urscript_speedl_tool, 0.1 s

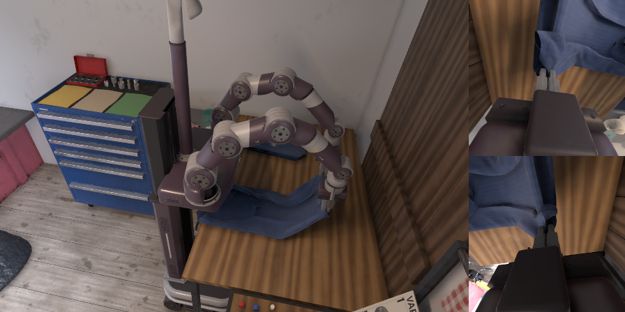R 376 862 751, 1 100 9, 98 0 -19, 7. L 411 863 946, -2 100 -9, -98 0 19, 6. Base. Camera 1865, 2 64 77, 100 -3 0

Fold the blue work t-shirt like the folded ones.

speedl(in_tool([0.000, 0.006, 0.003, 0.00, 0.00, 0.00]), a=5) # right
rq_move(235) # right
speedl(in_tool([-0.001, -0.007, 0.004, 0.00, 0.00, 0.00]), a=5) # left
rq_move(235) # left
set_base([-0.022, 0.000, 0.00])
